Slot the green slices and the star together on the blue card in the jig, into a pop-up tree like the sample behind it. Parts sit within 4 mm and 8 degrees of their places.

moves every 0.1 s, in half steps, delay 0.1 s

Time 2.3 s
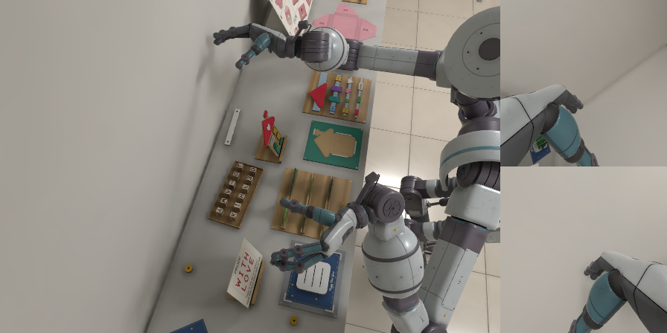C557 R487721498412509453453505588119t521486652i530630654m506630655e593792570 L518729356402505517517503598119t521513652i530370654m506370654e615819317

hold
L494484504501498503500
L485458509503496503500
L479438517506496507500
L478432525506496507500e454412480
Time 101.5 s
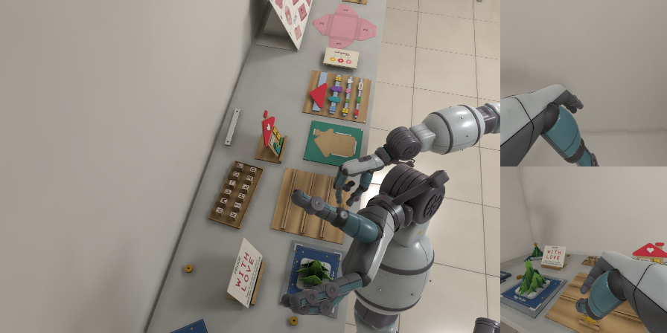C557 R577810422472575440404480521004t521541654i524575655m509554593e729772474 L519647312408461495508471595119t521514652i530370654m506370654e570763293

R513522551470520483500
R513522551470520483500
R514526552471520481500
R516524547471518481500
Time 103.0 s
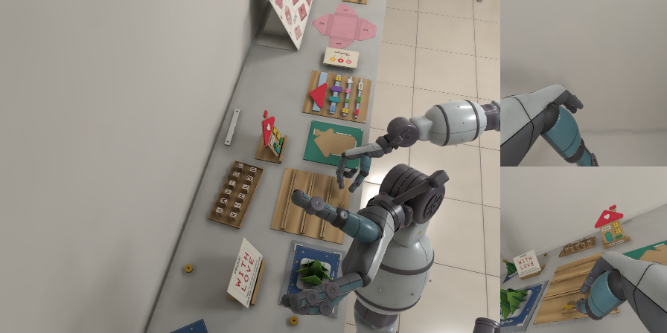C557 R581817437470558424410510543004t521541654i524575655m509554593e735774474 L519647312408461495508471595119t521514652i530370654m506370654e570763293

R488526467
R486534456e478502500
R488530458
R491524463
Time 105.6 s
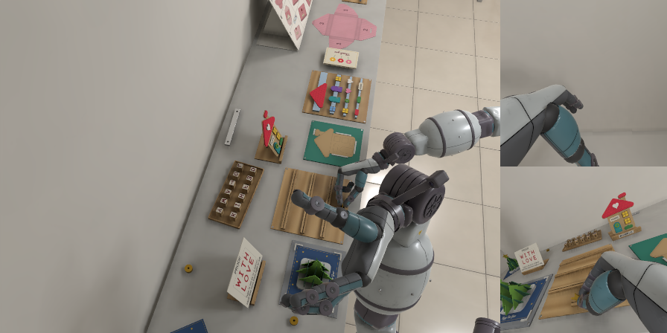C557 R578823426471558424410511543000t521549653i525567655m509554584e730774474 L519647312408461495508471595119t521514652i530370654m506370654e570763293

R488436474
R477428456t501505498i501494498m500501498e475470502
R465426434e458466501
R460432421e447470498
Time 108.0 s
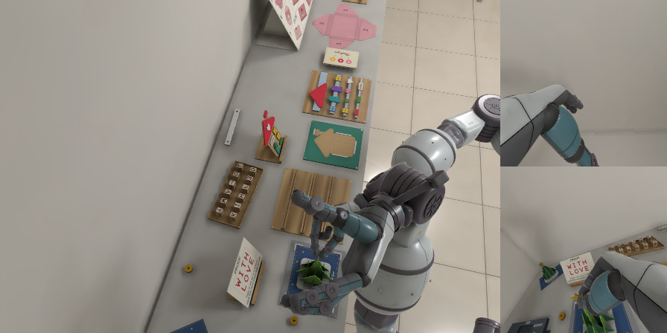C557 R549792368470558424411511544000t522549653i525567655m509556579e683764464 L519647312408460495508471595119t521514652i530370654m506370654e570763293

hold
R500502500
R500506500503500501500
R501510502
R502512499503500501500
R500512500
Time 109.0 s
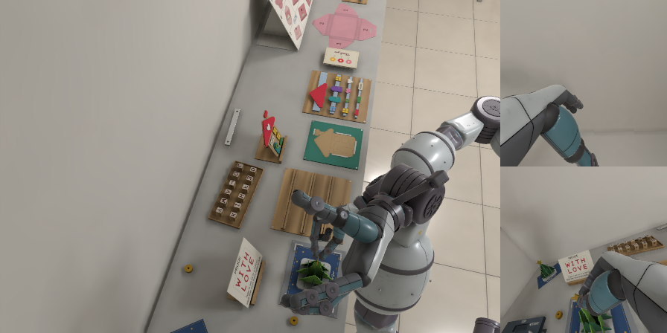C557 R549796368470559425411510544000t522549653i525567655m509556579e683766464 L519647312408461495508471595119t521514652i530370654m506370654e570763293

R500512500
R500512500
R500512500e500500500
R500512500
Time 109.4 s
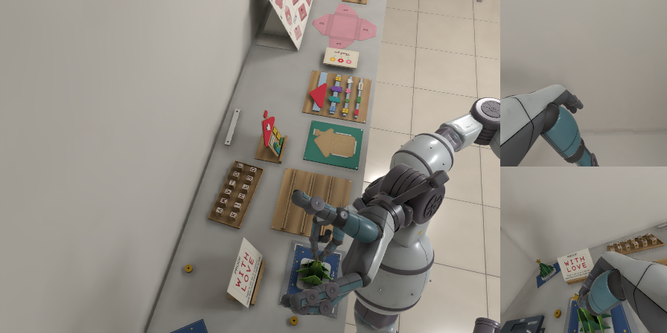C557 R549798368470559425411510544000t522549653i525567655m509556579e684767464 L519647312408461495508471595119t521514652i530370654m506370654e570763293

R500510500
R500510500
hold
hold
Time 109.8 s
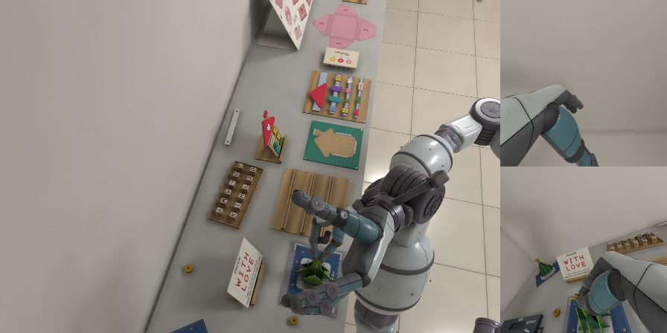C557 R549800368470559425411510544000t522549653i525567655m509556579e684768464 L519647312408461495508471595119t521514652i530370654m506370654e570763293

hold
hold
hold
hold
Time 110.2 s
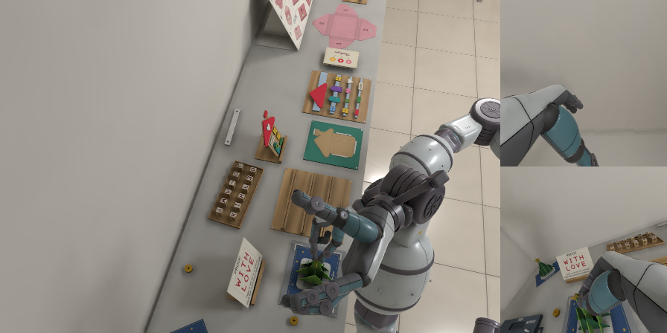C557 R549800368470559425411510544000t522549653i525567655m509556579e684768464 L519647312408461495508471595119t521514652i530370654m506370654e570763293

Rt501504499i500496499
R500502500t500501500i500499500
Rt500499500i500501500
R500504500
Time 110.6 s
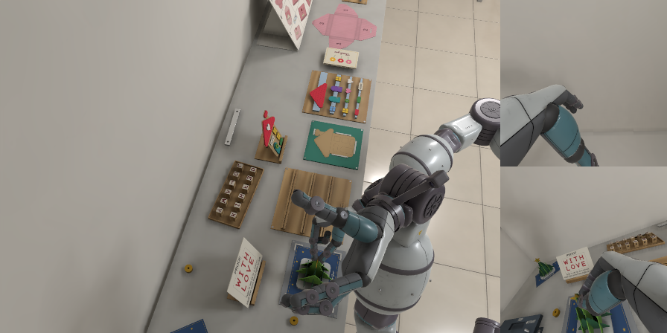C557 R549800368470559425411510544000t521548653i525568655m509556579e684768464 L519647312408461495508471595119t521514652i530370654m506370654e570763293

Rt500499500i500501500
Ri500501500
Rt500497500i499504500
Rt500494500i499506500m500500502
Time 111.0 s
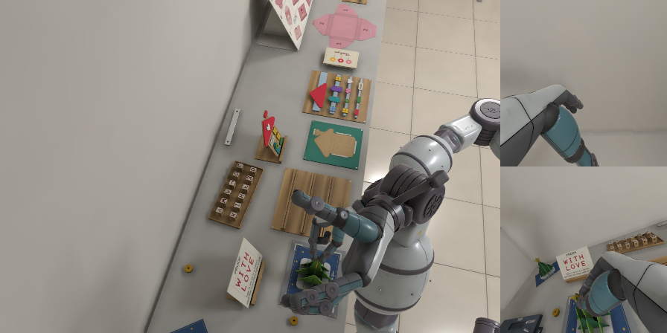C557 R549801368470559425411510544000t521547653i525569655m509556579e684768464 L519647312408461495508471595119t521514652i530370654m506370654e570763293

Rm500501505
Rm500499506
Rm500499509
Ri500501500m500499507
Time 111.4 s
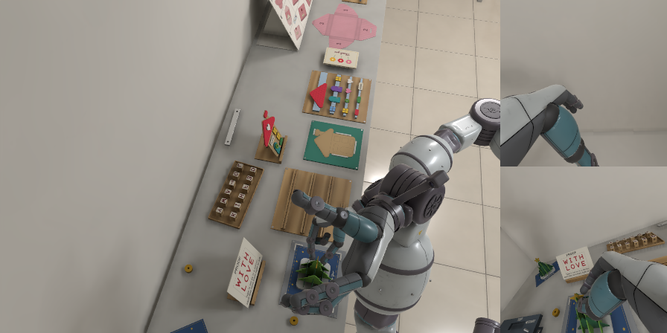C557 R549801368470559425411510544003t521541653i524575655m509555586e684768464 L519647312408461495508471595119t521514652i530370654m506370654e570763293

Rm500500506
hold
hold
R504494510t500498500i500502500
R507488522t500494500i499505500m500500501
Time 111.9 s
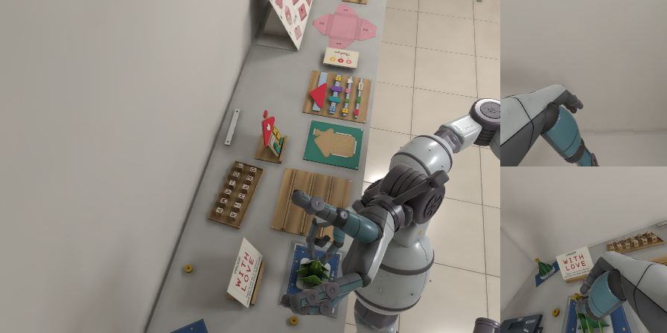C557 R549801368470559425411510544004t521541653i524575655m509555592e684768464 L519647312408461495508471595119t521514652i530370654m506370654e570763293

R510478539t500491500i499508500
R514470548t500489500i498510500e533474515
R523458559t500489500i499511500e545466519
R529450564t500489500i499511500e553466521
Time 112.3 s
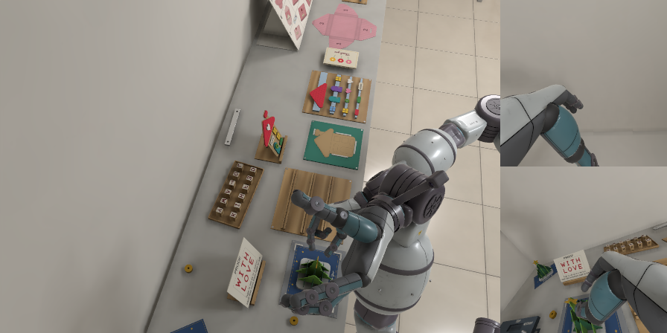C557 R552796376470559425411510544019t521531653i522585655m509555593e691763467 L519647312408460495508471595119t521514652i530370654m506370654e570763293

R534444568t500489500i499511500e558470520
R535444566500498500500t500489500i499511500e556474517
R533450560t500489500i499511500e555478515
R526456552t500491500i500508500
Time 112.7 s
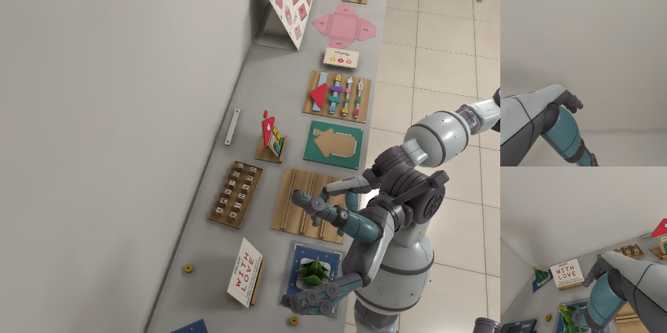C557 R557786388470559425411509544037t521519653i521597655m509555593e700759470 L519647312408460495508471595119t521514652i530370654m506370654e570764293

R519466545
R514474536
R507486522
R503494508
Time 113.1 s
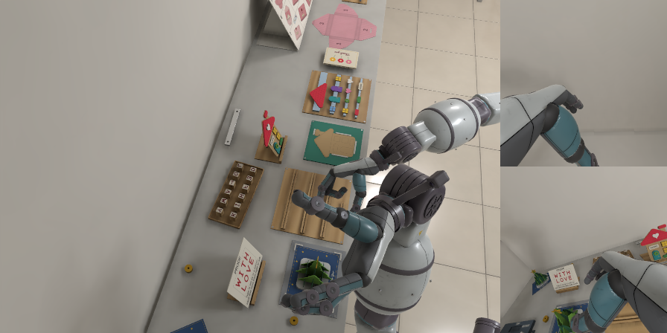C557 R562778398470559425410509543050t521510653i521605655m509555593e708757472 L519647312408460495508471595119t521514652i530370654m506370654e570763293

R500500500
hold
hold
hold
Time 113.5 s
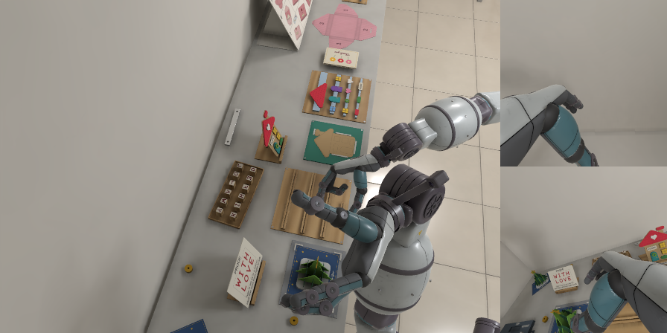C557 R562778398470559425410509543050t521510653i521605655m509555593e708757472 L519647312408461495508471595119t521514652i530370654m506370654e570763293

hold
hold
hold
hold
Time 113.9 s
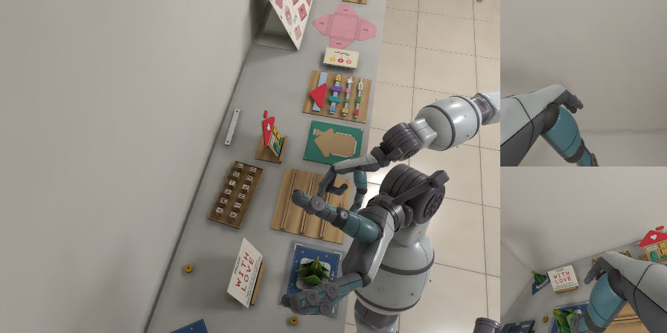C557 R562778398470559425410509543050t521510653i521605655m509555593e708757472 L519647312408461495508471595119t521514652i530370654m506370654e570763293

done
